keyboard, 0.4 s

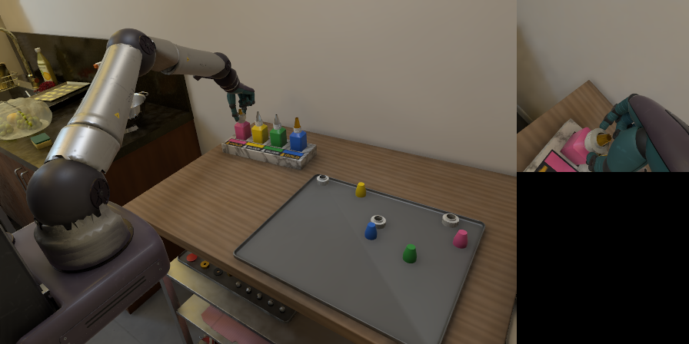R -119 501 1192, 1 100 -1, 42 1 91, 24, tips 17 19 124, 15 71 125, 7 45 69, -10 42 61, -22 41 56. Base. Camera 627, -6 53 85, 99 11 0

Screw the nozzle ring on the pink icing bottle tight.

> x13 thumb -13 11 0 index 14 -10 0
